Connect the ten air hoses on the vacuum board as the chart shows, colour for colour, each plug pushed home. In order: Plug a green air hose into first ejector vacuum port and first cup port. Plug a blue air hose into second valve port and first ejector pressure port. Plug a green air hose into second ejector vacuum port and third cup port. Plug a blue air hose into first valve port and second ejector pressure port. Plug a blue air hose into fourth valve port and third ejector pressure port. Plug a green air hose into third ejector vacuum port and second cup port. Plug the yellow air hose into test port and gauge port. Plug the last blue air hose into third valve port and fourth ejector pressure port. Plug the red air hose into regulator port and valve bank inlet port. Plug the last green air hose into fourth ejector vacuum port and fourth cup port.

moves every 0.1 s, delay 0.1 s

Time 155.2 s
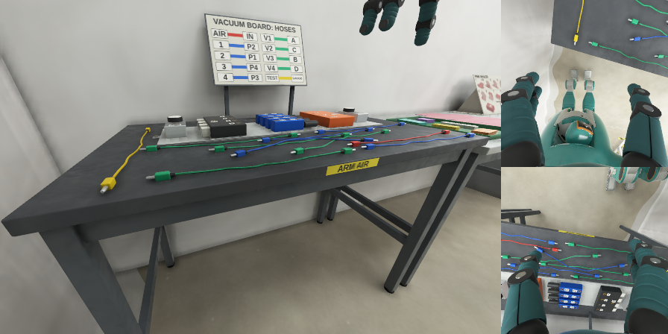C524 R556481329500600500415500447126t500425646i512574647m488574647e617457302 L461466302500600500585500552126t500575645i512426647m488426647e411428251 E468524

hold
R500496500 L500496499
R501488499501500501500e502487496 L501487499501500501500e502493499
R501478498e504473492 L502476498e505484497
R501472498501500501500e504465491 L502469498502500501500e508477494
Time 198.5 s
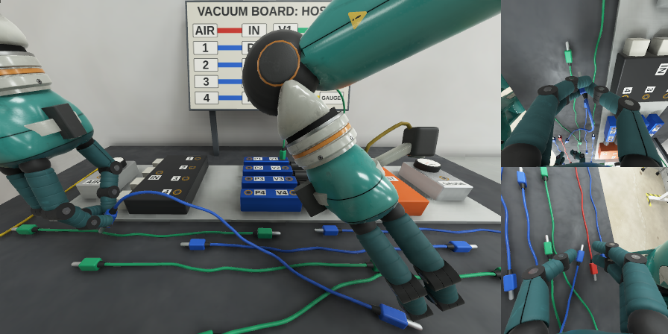C528 R539546276559572463485465408022t500480646i512519647m488519646e570469286 L451542294514599503510496599000t500509643i512502643m488488647e382454261 E500529

hold
R500500500500500500500
hold
Lt500491497m500519492
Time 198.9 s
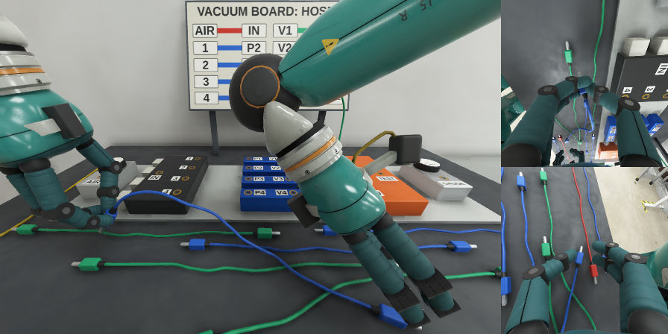C528 R539547276560571463484465408022t500480646i512519647m488519646e568470286 L451542294514599503510496599000t500509643i512502643m488488647e382454261 E500529

hold
hold
R501501500
hold
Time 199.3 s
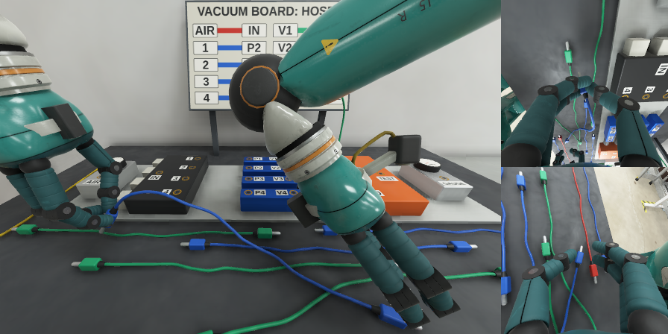C528 R539547276560571463484465408022t500480646i512519647m488519646e569470286 L451542294514599503510496599000t500510644i512502643m488488647e382454261 E500529

R501500500
hold
hold
R500502500500499500500
R499511499500495500500
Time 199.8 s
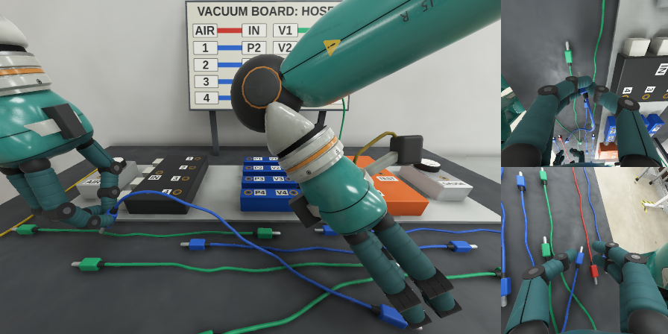C528 R539547276560571463484465408022t500480646i512519647m488519646e569470286 L451542294514599503510496599000t500510644i512502643m488488647e382454261 E500529

R497520498500491500500
R497521499500492500500
R499518500t500504500i500496500m500497500
R500511500t500505500i500495500m500496500
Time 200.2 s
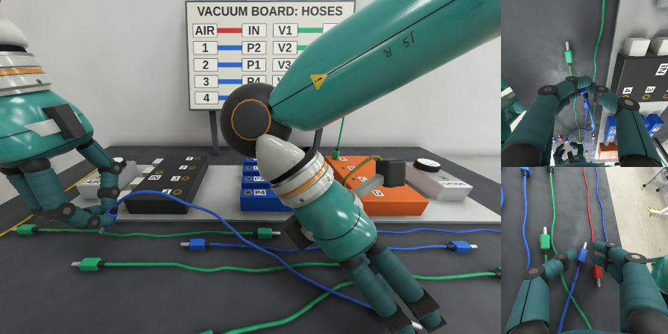C528 R538554275564570469493465407022t500480646i512519647m488519646e565475286 L451542294514599503510496599000t500510644i512502643m488488647e382454261 E500529

R500505500t500505500i500495500
R500504499t500504500i500495500m500496500
Rt500503501i500495500m500496501
Rt500503501i500495500m500496500
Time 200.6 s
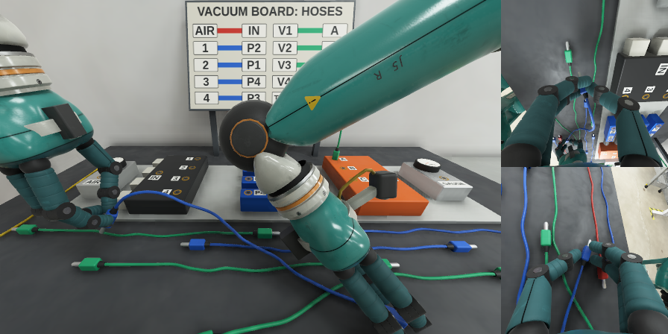C528 R538556276564571469494465406008t500488644i512513647m488515646e564476286 L451542294514599503510496599000t500510644i512502643m488488647e382454261 E500529

R501503499t500497501i500495500m500501500
Ri500495500
Ri500495500
Rt500510496i500492496m500488496
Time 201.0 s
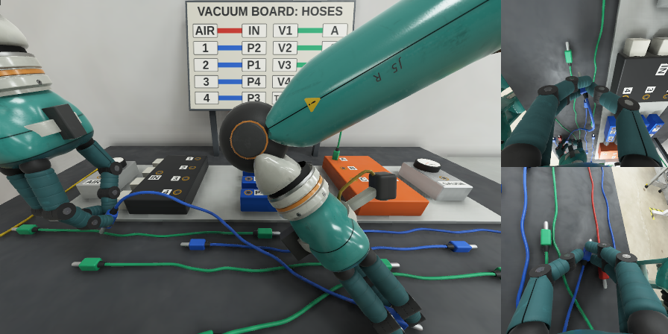C528 R538557276564571469494465406005t500490644i512508647m488516647e564476286 L451542294514599503510496599000t500510644i512502643m488488647e382454261 E500529

Rt500523488i500483490m500479491
Rt500531481i500476485m500473487
R500502499i500479488
R500501499t500525483m500471485
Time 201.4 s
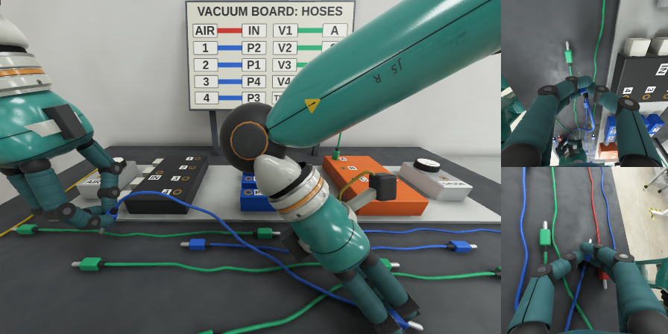C528 R538557276564570469494465407000t500495643i512498642m488515647e564476286 L451542294514599503510496599000t500510644i512502643m488488647e382454261 E500529

R500500499t500524484i500486492m500470485
R499493499502500503500
R498484500503500507500
R497480502505500512500t500521488i500489494m500473487 L499499501
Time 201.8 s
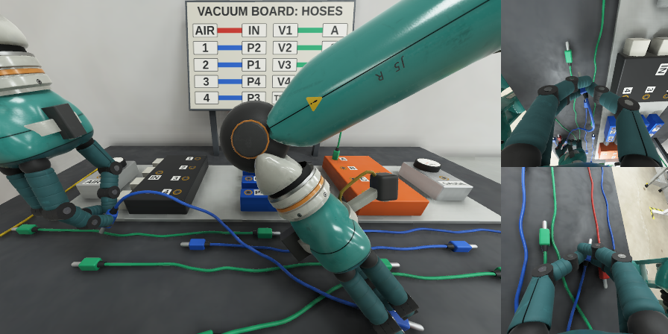C528 R538555275562573470495466406000t500495643i512498642m488515647e567473286 L451542294514599503510496599000t500510644i512502643m488488647e382454261 E500529

R496481504507501516500t500515492i500493497m500477490 L498499502500499499500
R494483508508504517500t500510496i500497499m500481493 L493498506501497497500
R494485513507506516500t500508496i500498499m500483493 L488497510502495496500
R494487517507507516500t500509496 L484495514503493495500
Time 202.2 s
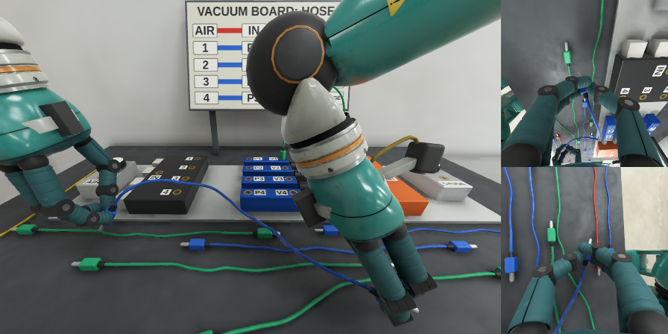C528 R535548278542588477498476403000t500493644i512499643m488515647e580465284 L449541296517599504506495600000t500510644i512502643m488488647e379454258 E500529

R494489519508508516500 L483494516503492493500
R494489520508509515500t500511495 L485494517504491493500
R494490521508509514500 L488494518504491493500
R493490521509509514500 L494494518504491493500
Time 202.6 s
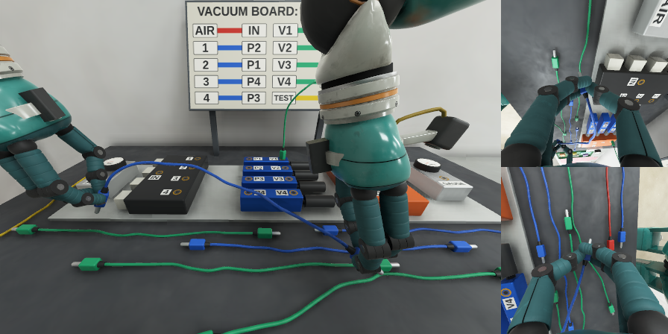C528 R533543285522596484493485401000t500493644i512500643m488515647e589462281 L443539302524597511495490599000t500510644i512502643m488488647e375454253 E500529

R493490521510509514500 L499494518504491494500
R494489520510509514500 L502494517505492494500
R494490519510509513500e519495489 L503494517505492494500
R496494513507507509500e512496493 L502496511504494496500
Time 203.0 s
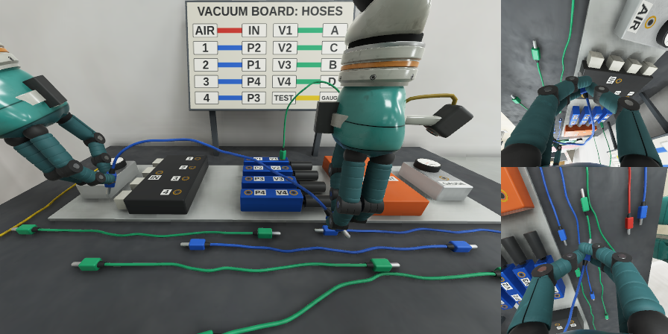C528 R529538296497600498480498402000t500493644i512500643m488515647e600460275 L443536311532592521480485597000t500510644i512502643m488488647e374454250 E500529

R498497506 L501498504
R499500501501500501500
hold
hold
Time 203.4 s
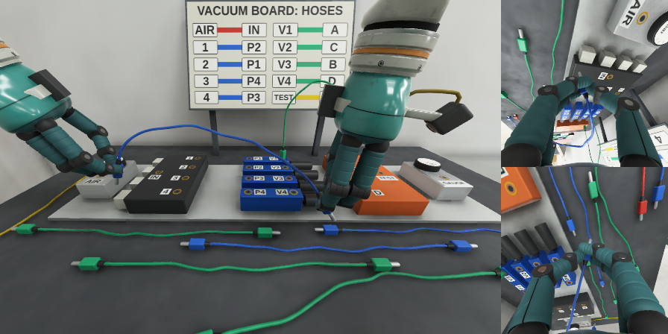C528 R528537298491600503476501403000t500493644i512500643m488515647e602459274 L443535313533591525476483595000t500510644i512502643m488488647e373454250 E500529

R491497514504503505500 L506498507501497497500
R482493528508507509500 L512496513503493495500
R478492533510508510500 L515496515505492495500
R478492533510508510500 L515495515505492495500
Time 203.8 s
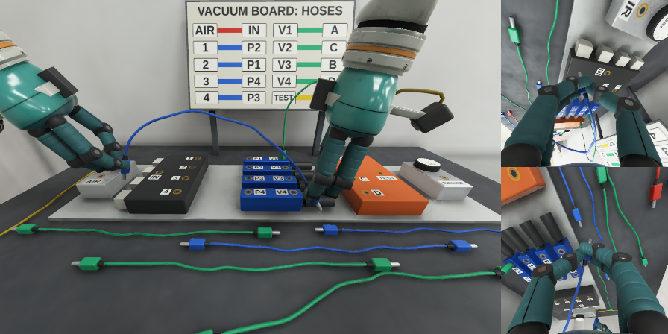C528 R523535306484598512470506405000t500493644i512500643m488515647e601460275 L446533317535589530469481593000t500510644i512502643m488488647e375455252 E500529

R479492534511508511500t500512494i500495498m500481492 L514495515505493495500e507499509
R482492536511508511500t500516492i500493496m500479490 L514494515505493496500e507499509
R485492539511508510500t500519490i500490495m500476489 L515494515506492496500
R486492541511508510500t500521487i500488493m500474487 L514495515506492496500
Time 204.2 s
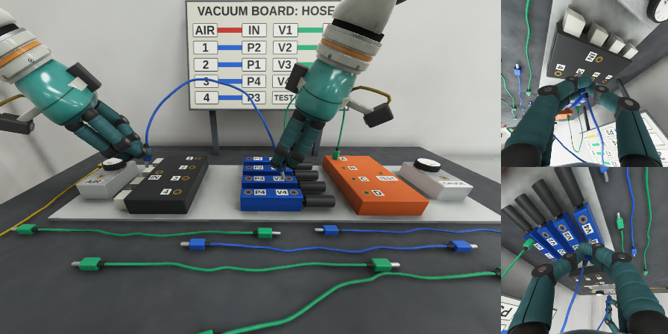C528 R515532319473592527459514410000t500493644i512499643m488514647e599462276 L452531323537584539459478588000t500510644i512502643m488488647e377455255 E500529

R487492542512508510500t500524485i500487492m500471485e493508504 L514495515506493496500
R488494542512508510500t500526483i500485491m500469483e491509505 L514496516506493496500
R488499540511508509500 L515502517506493496500
R487507538511506508500 L515509519507494496500
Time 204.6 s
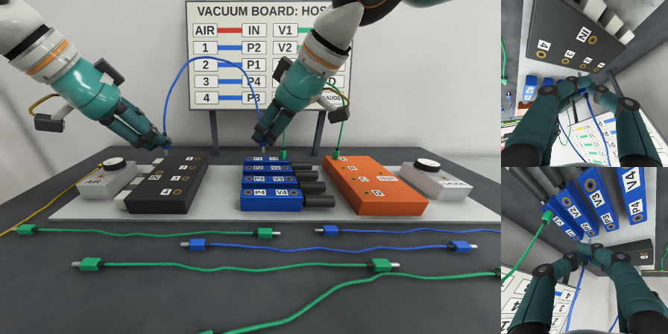C528 R508528340464580547445522420000t500494643i512497642m488515647e594468279 L459529331537578551447473580000t500510644i512502643m488488647e381459261 E500529

R488514531509504506500 L513515520507497496500
R490518521507502504500 L510518517506499497500t500488494i500503498m500519490
R494513510 L506512510t500485492i500506497m500521489
R498505503502500501500t500523486i500488493m500470484 Lt500486493i500505497
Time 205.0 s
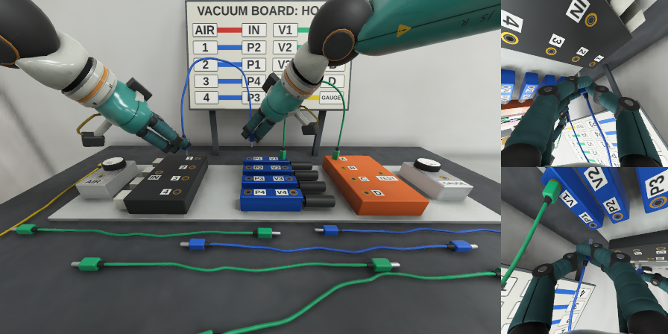C528 R503534352460571558439527425000t500494643i512497642m488515647e590477280 L465536338538571559442469575000t500510644i512502642m488488647e384468265 E500529

Rt500520488i500490494m500472486 Lt500491496i500502499m500518492
Rt500515492i500494497m500476489
Rt500509496i500499499m500481492
Lt500490496
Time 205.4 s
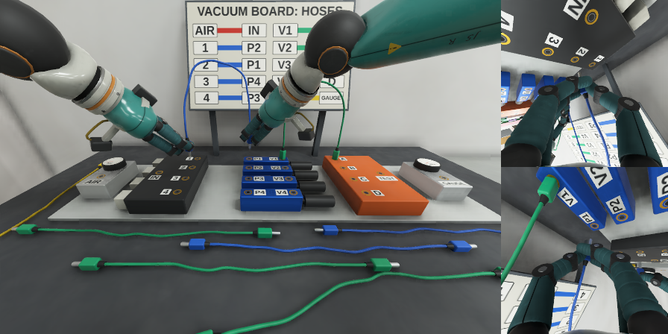C528 R503534352460570558439527425000t500494644i512498642m488515647e590477280 L465536338538571559442469575000t500510644i512503642m488488647e384468265 E500529

R500504499m500482492 L500504500
R500513499 L500513500e502507502
R500516499 L500517500e502509502
R500510499 L500511500e501506501
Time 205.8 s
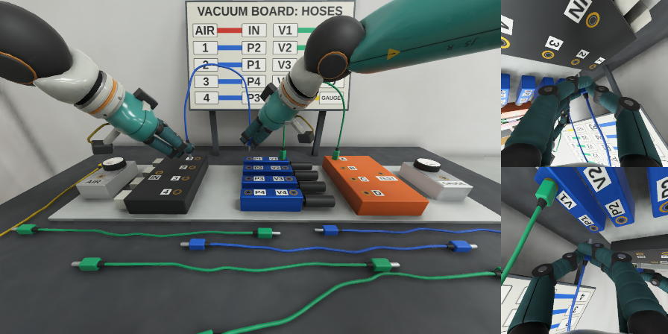C528 R503538352460571558439527425000t500493644i512499643m488514647e589480280 L465539338538571559442469575000t500510644i512503642m488488647e384471265 E500529

Le500502500
hold
hold
R500502500 L500501500
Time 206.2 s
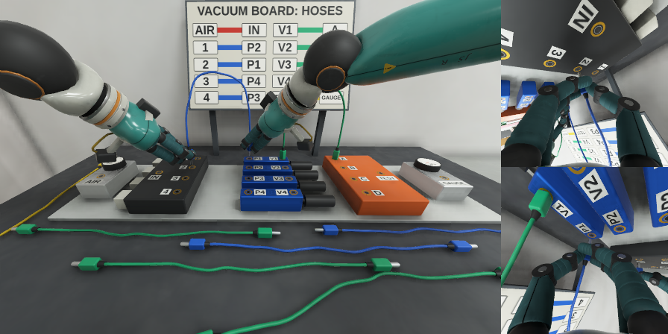C528 R503539352460571558439527425000t500493644i512499643m488514647e589480280 L465541338538571559442469575000t500510644i512503642m488488647e384471265 E500529

R500504500 L500503500
R500505500 L500505500
R500505500 L500506500
R500506500 L500506500
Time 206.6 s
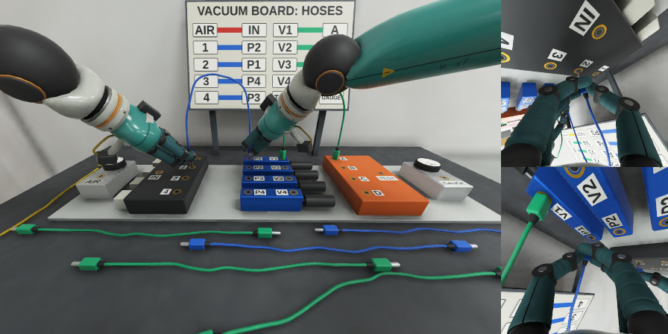C528 R503540352460571558439527425000t500493644i512499643m488514647e589481280 L465542338538571559442469575000t500510644i512503642m488488647e384472265 E500529

R500507500e498501500 L500506500
L500504500
L500503500t500488494i500503498m500519491
L500503500500500500500t500485492i500505497m500521489
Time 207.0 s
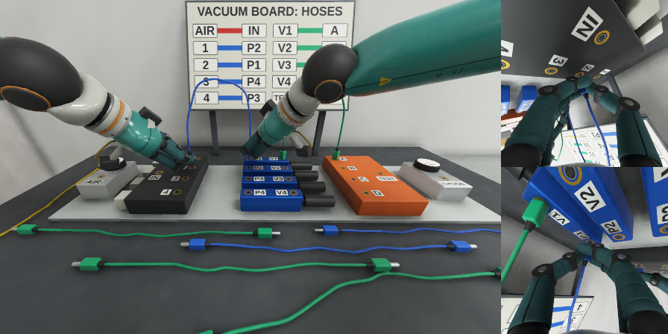C528 R503543352460570559439527426000t500493644i512499643m488514647e589482280 L465544338539571559442469575000t500510644i512503642m488489647e385474265 E500529

Rt500514493i500495497m500479490 Lt500482491i500508496m500523488
Rt500517491i500492496m500477489 Lt500479489i500510494m500526486
Rt500520489i500490495m500474488 Lt500476486i500511493m500528484
Rt500524486i500488493m500471485 Lt500474484i500513492m500530483
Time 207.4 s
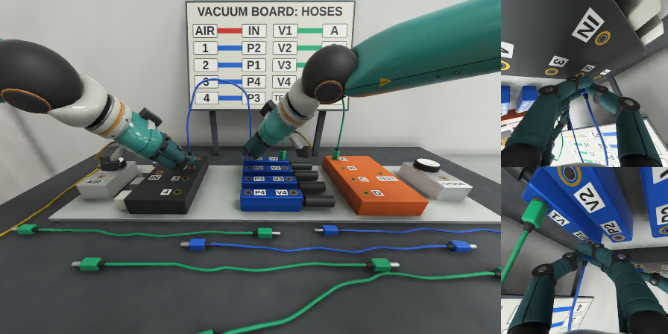C528 R503543352460570559439527425000t500493644i512498642m488514647e589482280 L465544338539570560442469575000t500509644i512504642m488489647e385474265 E500529

R500505501t500526483i500486491m500469483 L500505501m500530482
R499510501t500526483 L500510501m500531482
R499514500t500526483 L500514501
R500516500m500468483 L499517500
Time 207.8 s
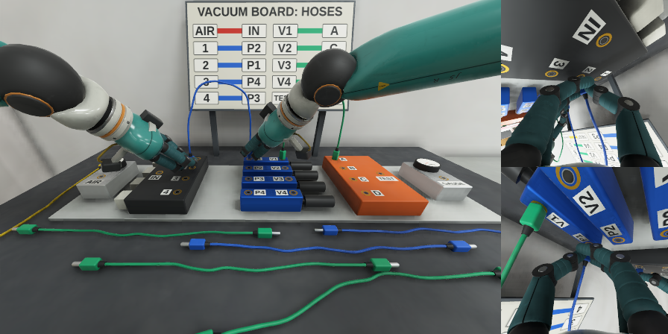C528 R503544352460570559439527426000t500494644i512496642m488514647e588483280 L465545339539570560442468575000t500509643i512505641m488489647e385475265 E500529

R501516500 L499517500
Lt500473483m500528486
Rt500528481m500471486
hold
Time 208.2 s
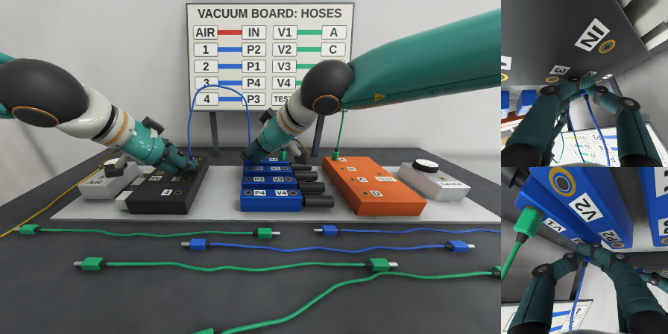C528 R503546353459569559439528426000t500494643i512496641m488514647e588485280 L465547339539569560442468575000t500509643i512506641m488489647e385478266 E500529

L500512500
R500507500 L500507500e502498503
R500501500 L500501500e501493503
R500499500 L500499500
R500498500 L500498500
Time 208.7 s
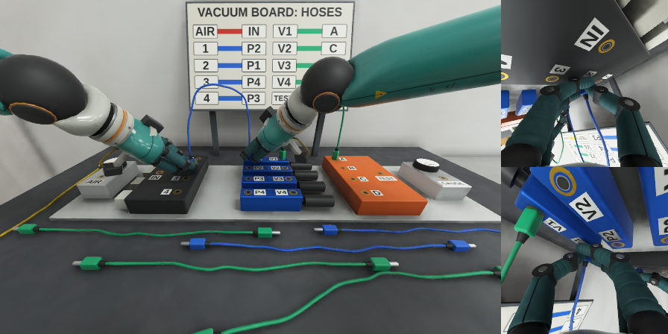C528 R503545352459570559439527426000t500495643i512496641m488515647e588484280 L465547339539570560442469575000t500509643i512506641m488489647e385476266 E500529

L500498500
Lm500529485
R500499500t500524485i500489494m500472487 Lt500479488i500507496m500525488
Rt500518489i500493496m500476489 Lt500484492i500504498m500522490
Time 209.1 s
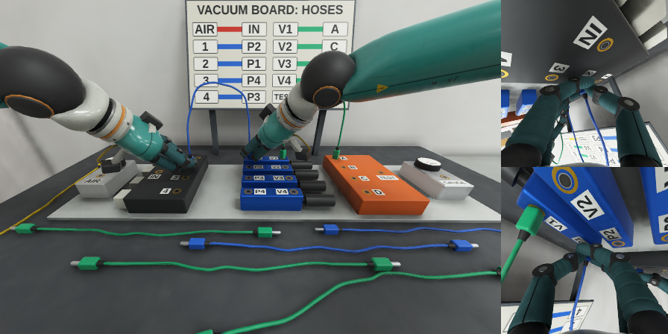C528 R503545352460571558439527425000t500495643i512496641m488515647e588483280 L465546338539571559442469575000t500508643i512506641m488488647e385475265 E500529

Rt500518490 Lt500481489i500506496m500524488
Rt500521488i500491495m500474488 Lt500478487i500509494m500526486
Rt500523486i500489494m500473487 Lt500476485i500511493m500528485
Rt500525483i500487492m500471485 Lt500474483i500512492m500530483
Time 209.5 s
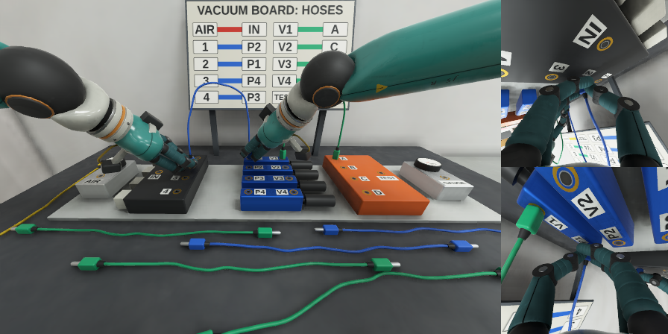C528 R503544352460571559439527425000t500495644i512497642m488515648e588483280 L465546338538571559442469575000t500508643i512505641m488488648e385475265 E500529

Rt500513493i500493497m500484494 Lt500486493i500506496m500516493
R500501499t500499500i500501500m500499500 L500501499t500501500i500500501m500501500
R500502499t500498500i500502500m500501500 Lt500502500i500498500m500499500
Rt500497500i500503500m500502500 L500502499t500503500i500497500m500498500
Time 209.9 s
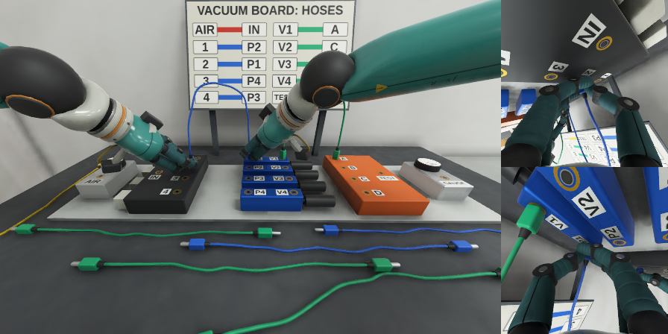C528 R503544352460570559439528426000t500493644i512498642m488517648e588483280 L465546339539570560442468575000t500509644i512504642m488486648e385475265 E500529

Rt500497500i500504500m500503499 Lt500503500i500496500m500497499
Rt500492501i500513502m500506499 L500504499t500508501i500486503m500494499
R503498495t500490501i500516504 L498499495t500507501i500483504m500495499
R507489488t500492501i500515504m500501499 L494489489t500505501i500484504m500498499
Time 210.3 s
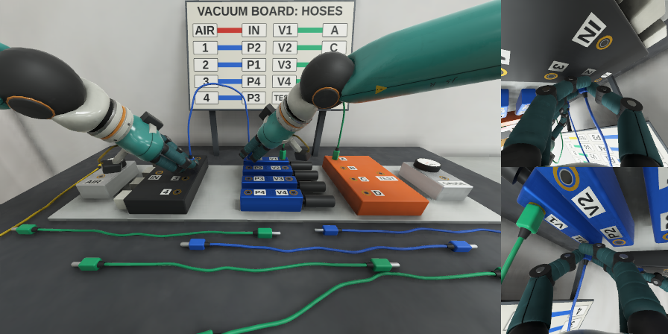C528 R503545352460570559439527425009t500487644i512505643m488521648e589483280 L465546338539571559442469575009t500515644i512496643m488481647e384475265 E500529

R510481483t500495500i500510502m500497499e518486494 L490481483t500503501i500489503
R512477479t500497500i500506501e520482493 L488477479
R512477475497497498500 L484477477498502501500
R509481470494493496500t500499501 L480481477494506504500i500498500
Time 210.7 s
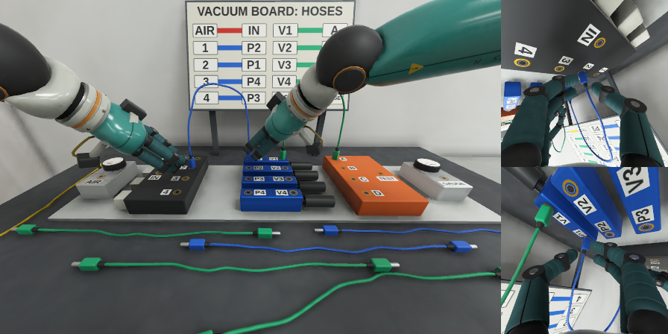C528 R507537346460570559439527426021t500481645i512517646m488520647e595479277 L461539332538570560442468575020t500519645i512483646m488481647e380470260 E500529

R505487470492489494500 L478488480491510506500t500501500
R501495473490487492500 L479496486489511508500e499468493
R498501477489487491500 L481501491488512508500e503476499
R497502479489487491500 L481502493489512509500e504485501
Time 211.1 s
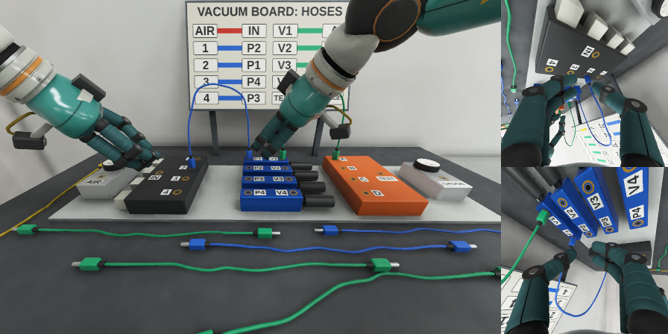C528 R509532333459579545452523415022t500480646i512518646m488520647e600469276 L452534324539580547454473584022t500520645i512481646m488481647e376456254 E500529

R496502479490486490500 L482503492489512509500
R496501478491486490500 L482502492490512510500
R496504477491486489500 L483503491490513511500
R496503478492486489500 L483503492491513511500
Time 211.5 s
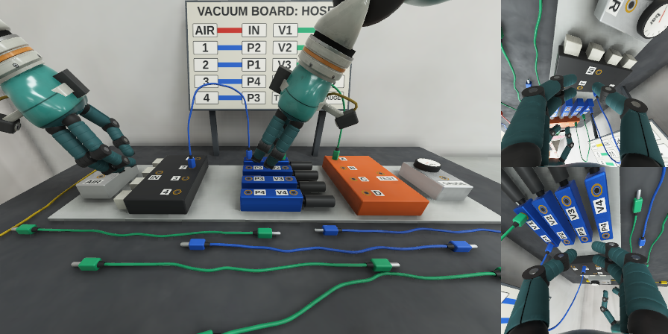C528 R508533322466591522476514404022t500480646i512519646m488520647e594463279 L443535319532591525475483595022t500520645i512481646m488481647e377452255 E500529

R495503478492487489500 L484503492491512511500
R495503478493487488500e478492508 L485503492492512511500
R496503478494487487500e476491508 L486503492493512512500
R495503477494486487500 L487503491493512513500
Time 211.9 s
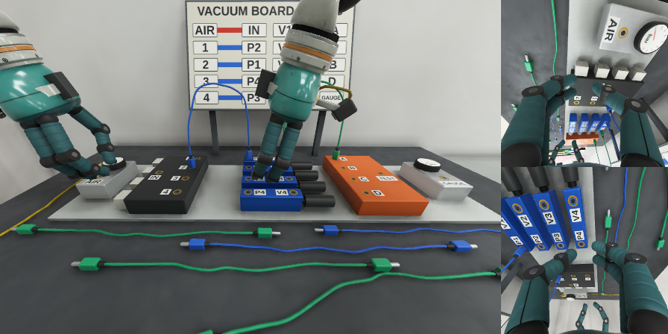C528 R506535312479598507497506400022t500480646i512519646m488520647e585460282 L436536316520598508496492600022t500520645i512481646m488481647e380451257 E500529

R495504477494486487500 L489504491494511513500
R495504477495487487500 L492503492495511513500
R495503477496487487500 L493504492495512513500
R495504476497487487500 L494504491495512514500
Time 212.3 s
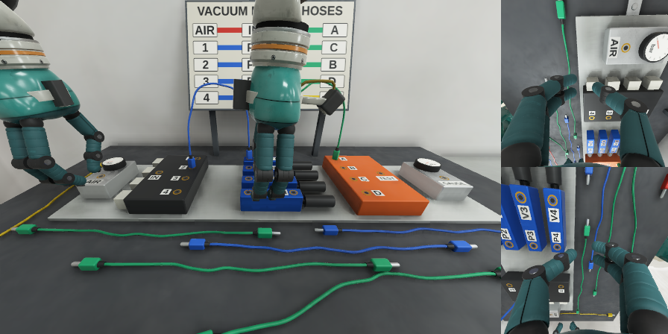C528 R505536301499600496517496402022t500480646i512519646m488520647e574458285 L431537312501600498514501599022t500520645i512481646m488481647e384450262 E500529

R494504476497487486500 L494504491496512514500
R494504476498487486500 L494504491496512514500
R494503476499487486500 L493505490497512514500e513495510
R495504475499487486500 L494504490498512514500
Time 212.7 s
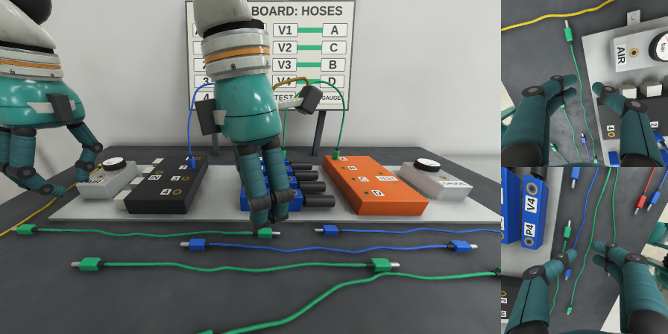C528 R503538291520598495534488407022t500480646i512519646m488520647e560457286 L427539308480598494530512595022t500520645i512481646m488481647e389449266 E500529

R495504475500487486500 L494504490499511514500
R495505475500486486500 L494505490499512514500
R496503481501489489500 L495503492499509511500
R498502491 L498501496500504505500
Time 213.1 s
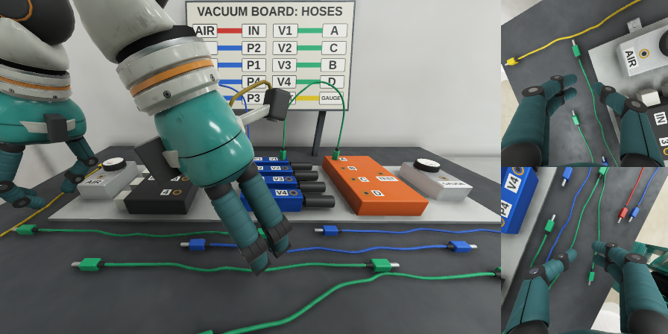C528 R501539281540592500549479415022t500480646i512519646m488520647e545457285 L424541303460592498543521588022t500520645i512481646m488481647e394448270 E500529

R500500498
hold
hold
L489504500504501507500
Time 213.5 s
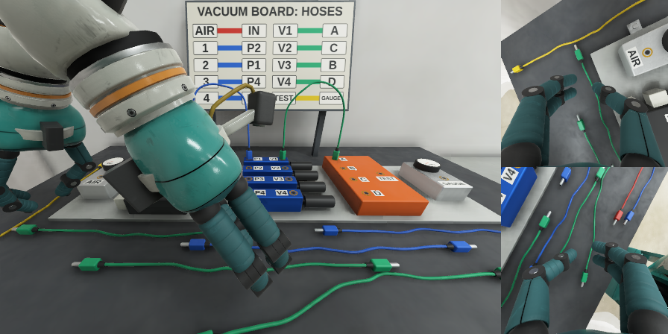C528 R501539280542591502550478416022t500480646i512519646m488520647e545457285 L424541303458591499544521587022t500520645i512481646m488481647e394448270 E500529

L479508500509502513500
L476510499511502515500
L475510499511501515500
L475513500512500515500
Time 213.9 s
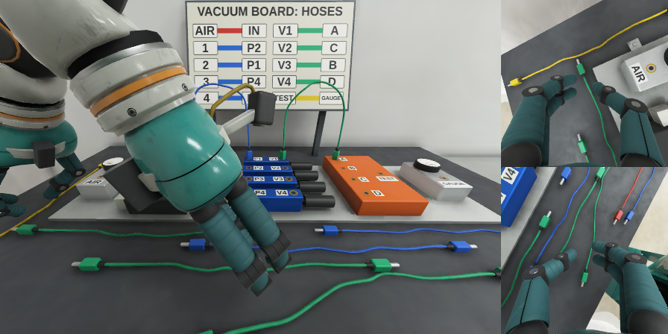C528 R501539280542591502550478416022t500480646i512519646m488520647e545457285 L416544303445583509543519588022t500520645i512481646m488481647e395450271 E500529

L477515500511500514500
L485510499507500509500
hold
R500500500
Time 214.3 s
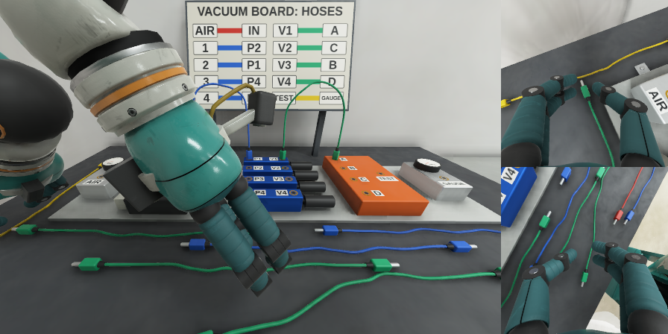C528 R501539280542591502550478416022t500480646i512519646m488520647e545457285 L407548303431570520540513591022t500520645i512481646m488481647e396455273 E500529

hold
L500502500
L501510501500497500500e507505506
L502518501500495500500
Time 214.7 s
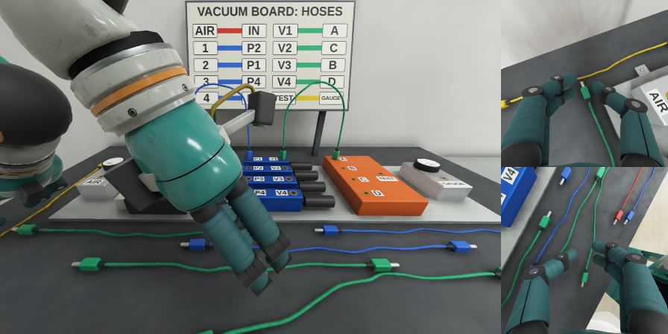C528 R501539280542591502550479416022t500480646i512519646m488520647e545457285 L407549303431569521540513591022t500520645i512481646m488481647e397456274 E500529

L502519501500496500500
L501515501t500496500i500504500m500504500
L500510500m500505500
Lt500496500i500504500m500505500
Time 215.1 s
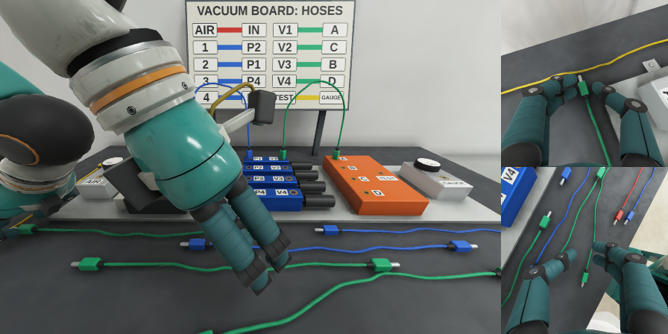C528 R501539280542591502550479416022t500480646i512519646m488520647e545457285 L407556303430569517535513593018t500518645i512483646m488482647e400461277 E500529

L500502500t500496500i500505500m500505500
L500502500t500496500m500505500
Lt500496500i500505500m500505500
L500502500t500496500i500505500m500505500
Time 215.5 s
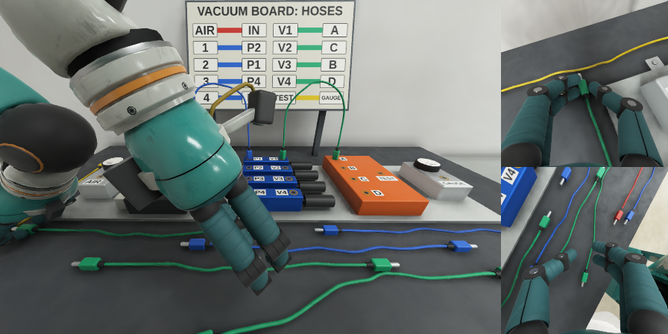C528 R501539280542591502550479416022t500480646i512519646m488520647e545457285 L407557303430569517535513593009t500514645i512488646m488487647e400461277 E500529

Lt500501500i500505500m500501499
Lt500501500i500505500m500501499
Lt500499500i500502500m500502499
Lt500486494i500508496m500512496
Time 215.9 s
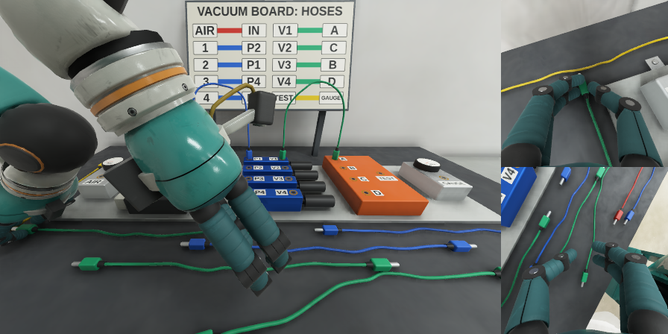C528 R501539280542591502550478416022t500480646i512519646m488520647e545457285 L407557303430569517535513593006t500514646i512493647m488487647e400461277 E500529

Lt500475487i500516491m500521491
Lt500469480i500522486m500529485
Lt500474483i500517490m500530485
R500500503501500499500 L500500500499500498500t500475484m500531484
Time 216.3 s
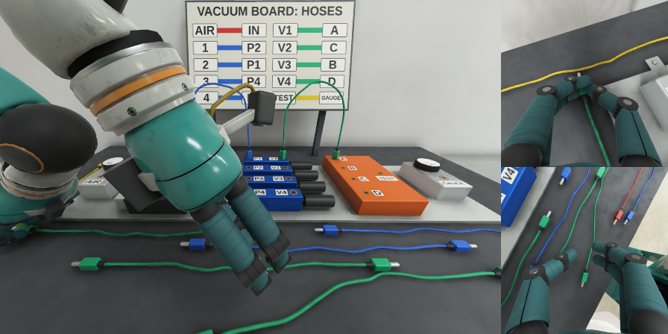C528 R501539280542591502550478416022t500480646i512519646m488520647e545457285 L407557304430569517535513593000t500506643i512502642m488486647e400461277 E500529

R501502510503500496500 L501492500498501495500t500476485i500513492
R502504516505501493500 L502486500497502491500t500477486
R503505520507501492500 L503485501495503487500t500482490i500508495m500527486
R504505521507501491500 L503489501493503484500t500488494i500504498m500523490
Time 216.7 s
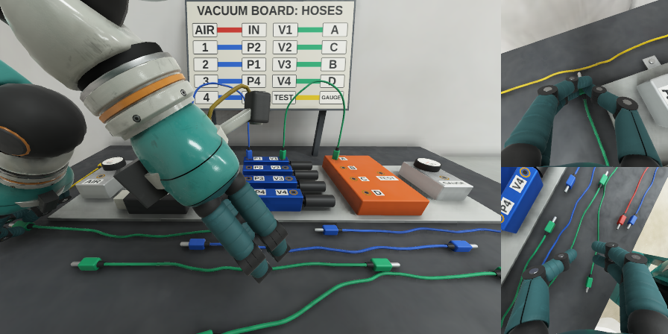C528 R501540284547588505548479415022t500480646i512519646m488520647e542457285 L408554303435574516538513592000t500506643i512503642m488486647e396458274 E500529

R503505521507501491500 L503491501492503483500t500493497i500501500m500519492
R503505522507501491500 L503491501493502482500i500501500
R504506522507502491500 L503492501493502482500
R504508521508502491500 L504492501493502483500
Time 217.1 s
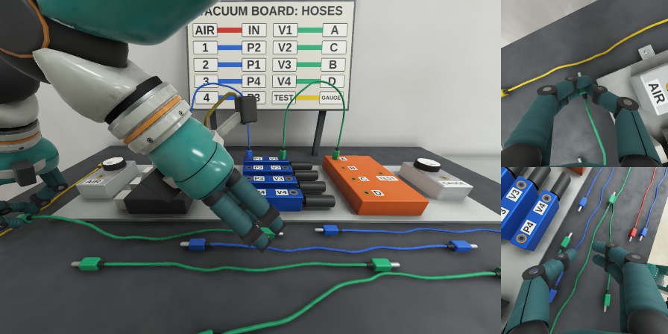C528 R503542294560579513543482411022t500480646i512519646m488520647e533460283 L410550304459591508545512588000t500508644i512501643m488487647e385451263 E500529

R504513522508502491500 L504491501492501483500
R503514520507502492500 L503491501493500484500
R502509511 L501495501496500490500
hold
